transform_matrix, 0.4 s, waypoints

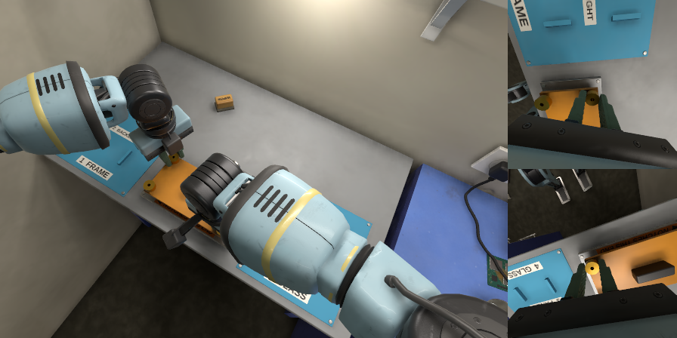R 437 -5 54, -2 0 -100, 23 97 -1, 24. L 543 171 54, 1 -1 -100, 91 -42 1, 24. Base. Camera 309 -101 624, 44 14 -89, 39 -92 4
right matrix: -0.972 0.234 -0.017 0.437 0.234 0.972 -0.005 -0.005 0.015 -0.009 -1.000 0.054; gripper: 0.024
left matrix: 0.423 0.906 0.007 0.543 0.906 -0.423 -0.007 0.171 -0.003 0.009 -1.000 0.054; gripper: 0.024
base: 0.000 0.000 0.000

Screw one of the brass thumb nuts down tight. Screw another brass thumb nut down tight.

right matrix: -0.398 0.917 -0.019 0.437 0.917 0.398 -0.001 -0.005 0.007 -0.018 -1.000 0.053; gripper: 0.010
left matrix: 0.978 0.208 0.003 0.543 0.208 -0.978 -0.005 0.169 0.002 0.006 -1.000 0.053; gripper: 0.010
